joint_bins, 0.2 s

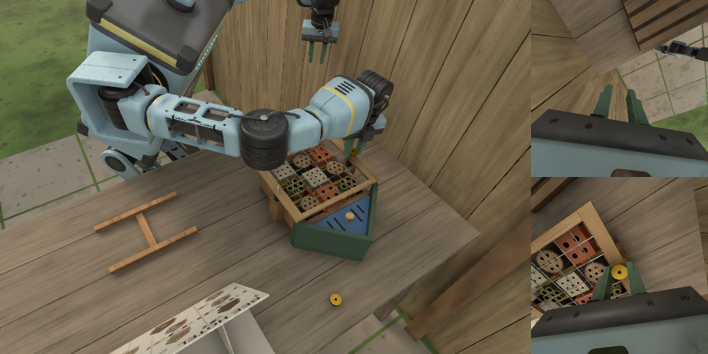R joints 119 15 -93 68 94 -89 -65, 599 -83 950, 0 0 -100, 88 47 0, 26. L joints 122 57 -85 117 97 -97 -25, 443 267 1001, 1 1 -100, -100 -8 -1, 26. Torso joints 411. Base. Camera 490 -797 1651, -12 62 -77, 98 22 2

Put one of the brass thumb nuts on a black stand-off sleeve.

127 128 128 128 128 128 128 37 128 128 128 128 128 128 128 61 128 128 128 128
